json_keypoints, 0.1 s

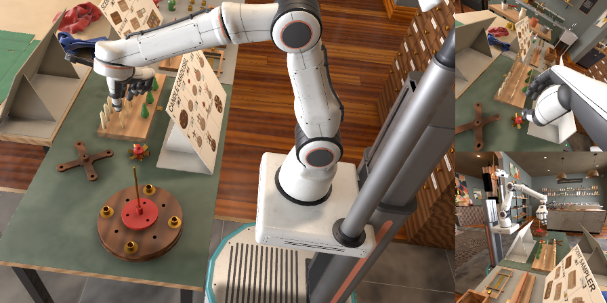R 626 -124 248, 16 -3 -99, -11 -99 1, 34, tips 21 39 177, 34 94 178, 9 94 178, -14 57 93, -30 56 85. Base. Camera 286 770 1059, 1 -68 -74, -99 -10 9
{"arm": {"points": [606.1, -121.1, 366.4, 628.8, -97.4, 247.8, 622.8, -151.2, 248.3], "thumb": [21.5, 38.8, 177.0], "index": [33.8, 94.0, 178.1], "middle": [9.2, 94.4, 177.8], "ring": [-14.0, 57.2, 93.4], "little": [-30.0, 55.6, 84.7]}, "base": [0.0, 0.0, 0.000]}

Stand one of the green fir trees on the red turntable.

{"arm": {"points": [611.9, -169.3, 345.8, 631.4, -147.0, 226.3, 626.8, -201.3, 227.9], "thumb": [21.7, 38.9, 177.0], "ring": [-14.1, 56.5, 93.4], "little": [-30.3, 54.8, 83.9]}, "base": [0.2, 0.0, 0.000]}
